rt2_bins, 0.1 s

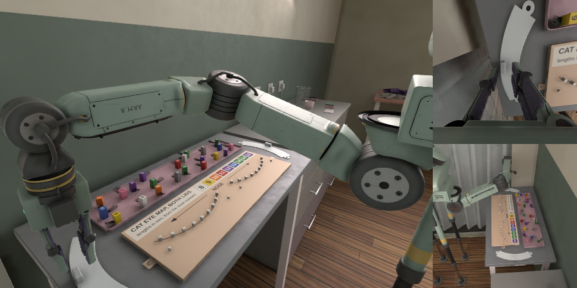R 629 417 47, 0 0 -100, -14 -99 0, 27. Base. Camera 243 509 391, 56 -74 -38, -79 -61 1

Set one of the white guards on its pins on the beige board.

0 128 129 127 128 128 126 197 128 128 128
